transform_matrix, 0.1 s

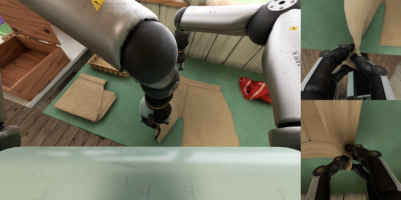R 644 -147 72, -2 0 -100, 32 95 0, 2, tips 0 -12 144, 23 -3 144, 0 8 147, -23 -3 143. L 269 -13 212, 0 1 -100, -34 -94 -1, 1, tips 0 8 144, 23 1 145, 0 -11 148, -23 8 140. Base. Head 0 60. Camera 122 1 620, 49 0 -87, 0 -100 0
right matrix: -0.946 0.324 -0.016 0.644 0.324 0.946 0.001 -0.147 0.015 -0.004 -1.000 0.072; gripper: 0.002; thumb: 0.000 -0.012 0.144; index: 0.023 -0.003 0.144; middle: 0.000 0.008 0.147; ring: -0.023 -0.003 0.143
left matrix: 0.940 -0.341 0.001 0.269 -0.341 -0.940 0.012 -0.013 -0.003 -0.012 -1.000 0.212; gripper: 0.001; thumb: 0.000 0.008 0.144; index: 0.023 0.001 0.145; middle: 0.000 -0.011 0.148; ring: -0.023 0.008 0.140
base: 0.000 0.000 0.000
head: 0.001 1.051

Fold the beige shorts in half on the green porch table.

right matrix: -0.946 0.324 -0.008 0.647 0.324 0.946 -0.004 -0.146 0.007 -0.006 -1.000 0.072; gripper: 0.000; thumb: 0.000 0.013 0.130; index: 0.023 -0.011 0.139; middle: 0.000 -0.010 0.139; ring: -0.023 -0.009 0.140
left matrix: 0.939 -0.345 0.001 0.268 -0.345 -0.939 0.009 -0.011 -0.002 -0.009 -1.000 0.213; gripper: 0.000; thumb: 0.000 -0.015 0.129; index: 0.023 0.011 0.139; middle: 0.000 0.010 0.139; ring: -0.023 0.009 0.140
base: -0.006 -0.018 0.004
